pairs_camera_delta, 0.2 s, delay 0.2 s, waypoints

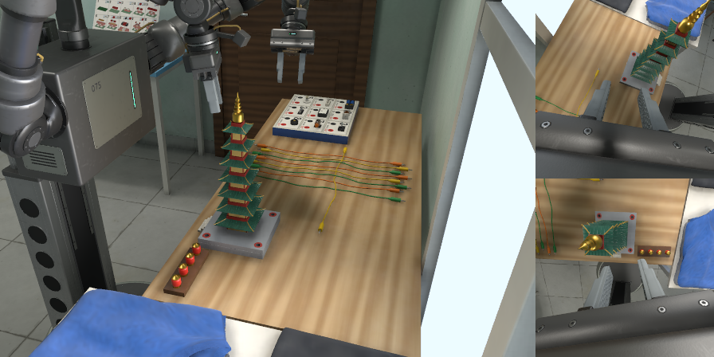R -112 -163 1016, 14 85 51, -1 51 -86, 38. L 57 -256 1201, -7 99 -14, -99 -6 9, 41. Base. Camera 762, 1 -86 -51

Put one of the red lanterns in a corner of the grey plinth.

R: position x=-3 y=+22 z=-36 rotation rx=+1.0 ry=-12.1 rz=-13.5 | L: position x=+1 y=+1 z=+0 | base forward=+0 left=+0 turn_left=+0.0
